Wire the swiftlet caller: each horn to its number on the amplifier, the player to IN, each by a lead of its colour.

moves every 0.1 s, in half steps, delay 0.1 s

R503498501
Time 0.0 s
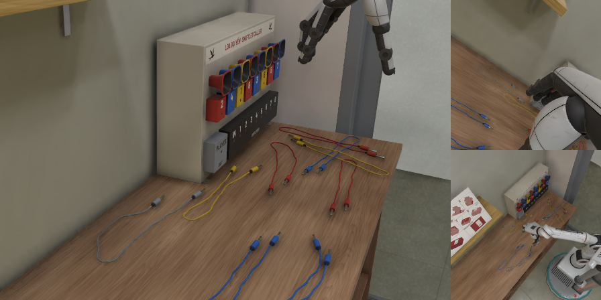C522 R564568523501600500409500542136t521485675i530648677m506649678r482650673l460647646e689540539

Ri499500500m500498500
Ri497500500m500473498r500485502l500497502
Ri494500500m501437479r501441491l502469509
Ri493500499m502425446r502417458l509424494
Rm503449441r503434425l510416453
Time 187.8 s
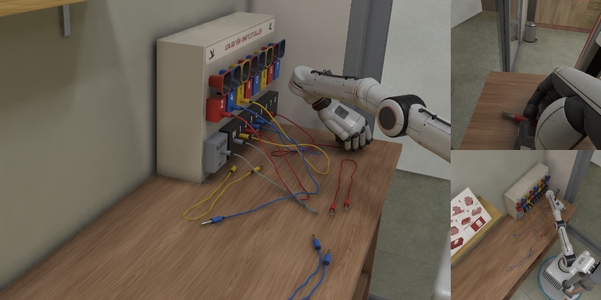C522 R614677693528588538578502438000t524551654i526579655m509562598r486557588l470557579e619617596

Rm500500496r500501496l500501497
Rm500500496r500501496l500501497
Rm500500496r500501496l500501497
R501496497t501509496i501491496m500500496r500501497l500501497
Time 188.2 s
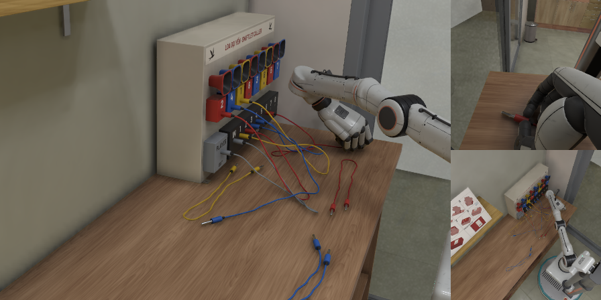C522 R614677693528588538578502438000t524551654i526579656m509562593r486558583l470558575e619617596

R501484497501494502500t502510496i502490495m500501497r499501497
R497466499503484501500t502512495m500502498r499502498
R490448494503474501500i502489494l500501499
R481444487502468504500m500501499r500502499
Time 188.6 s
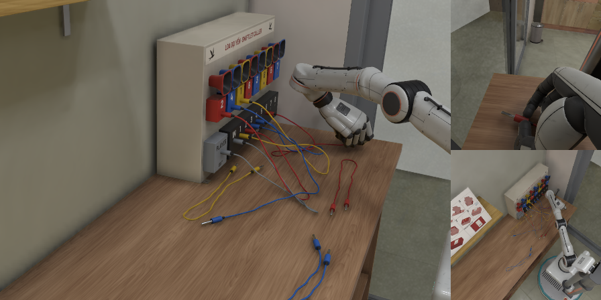C522 R613672693523588542585503447000t524551654i526579656m509564590r486560580l469559573e620601592

R474442482500466504500
R467446478500466504500
R465452477502466504500
R464454475501466502500
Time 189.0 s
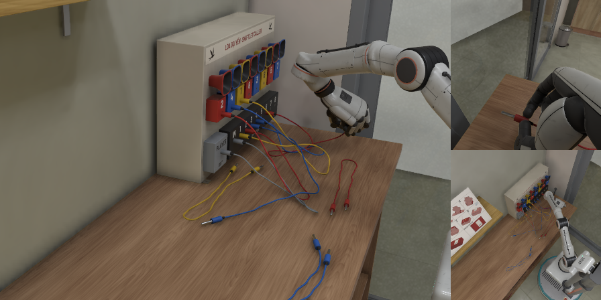C522 R606661689509588547596506471000t524551654i526579656m509564589r486561579l469560572e622579581

R462456472499464503500
R459458471499464503500
R458460471499466503500
R455462471499466503500
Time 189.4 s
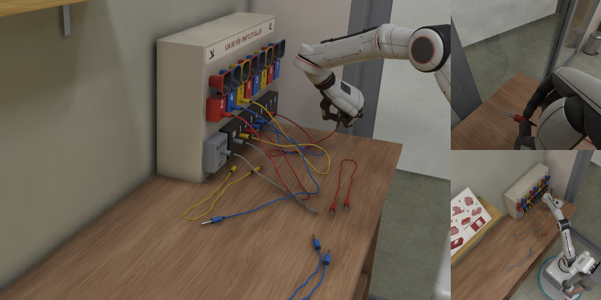C522 R596652683494588547600507498000t524551654i526579656m509564589r486561579l469560572e625566570

R456462468499466503500
R456464468500464504500
R454466469500464504500
R452466470499466503500
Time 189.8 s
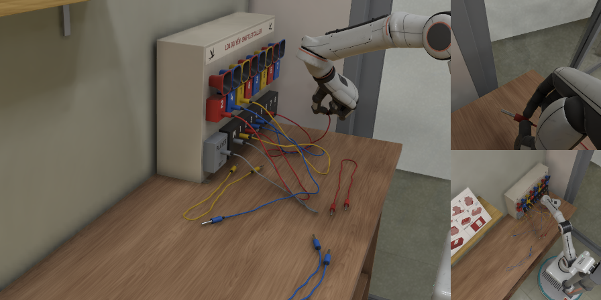C522 R585645677480588543596509525000t525552654i526579656m509564589r486561579l469560572e629558560

R452468470496466502500
R452468470497464504500
R453470471497464504500
R452472470497464504500
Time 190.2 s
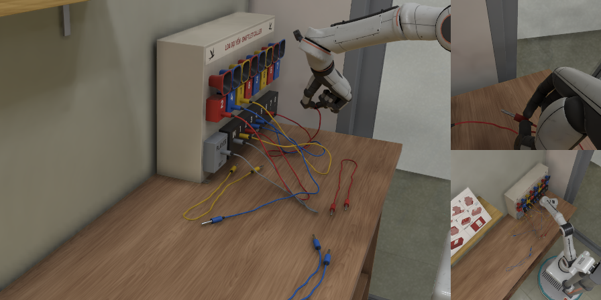C522 R573639670469589534586511549000t525552654i526579656m509564589r486561579l469560572e632553553

R450474470499466503500
R450474470499466503500
R450474473497464504500
R448476474497464504500
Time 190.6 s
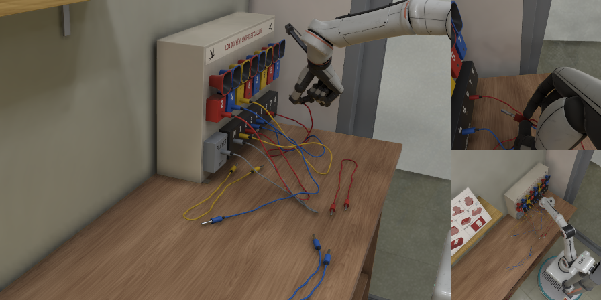C522 R561634663460589523570513570000t525552654i526579656m509564589r486561579l469560572e635550548

R449480476496464502500
R448482478496466502500
R448486485497466504500
R448490489499466503500
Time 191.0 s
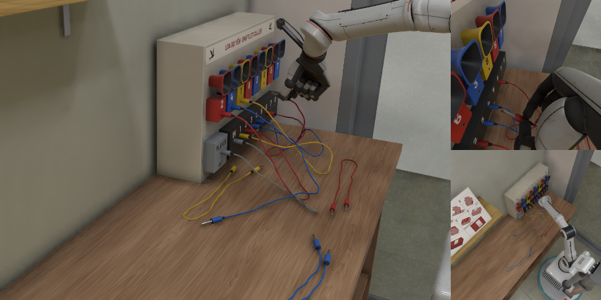C522 R548630658455589509549516586000t525552654i526579656m509564589r486561579l469560572e635550548

R458496496499474503500
R470500501499482503500
R486500502498490501500
hold
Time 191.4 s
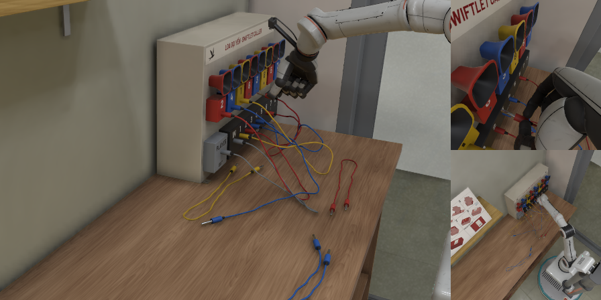C522 R541631657454589501535517592000t525552654i526579656m509564589r486561579l469560572e633551550

Rt501510496i502491495
Rt501506497i501494497
R502500499501500502500t501505498i501495498
hold
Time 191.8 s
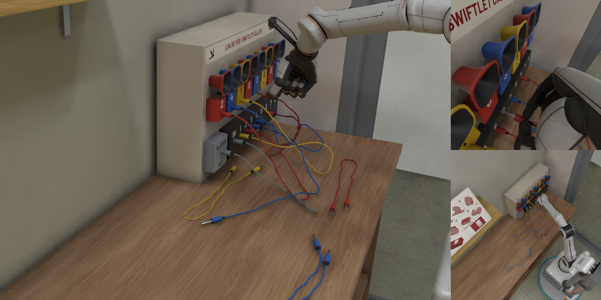C522 R541630657454589501535517592000t525552654i526579656m509564589r486561579l469560572e633551550

R501498497
hold
R496498500500498500500
R489500505499496498500
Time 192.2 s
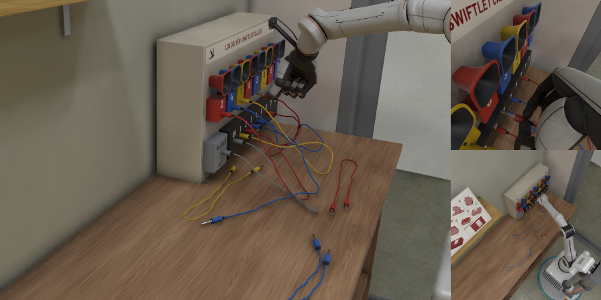C522 R541630657453588501534517592000t525552654i526579657m509564589r486561579l469560572e633551550

R484500508497494499500
R482500509
R484496508500498500500
R483498506
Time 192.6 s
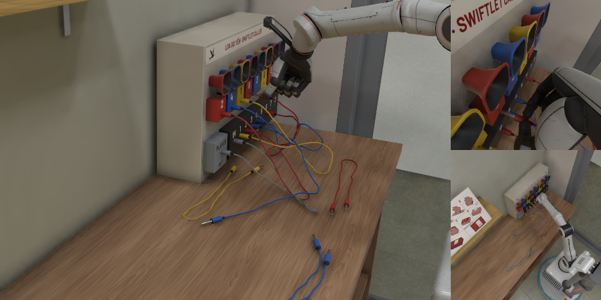C522 R537631659454589499532518593000t525552654i526579657m509564589r486561579l469560572e630554553

R487496504
Ri501494497
hold
Ri501495497
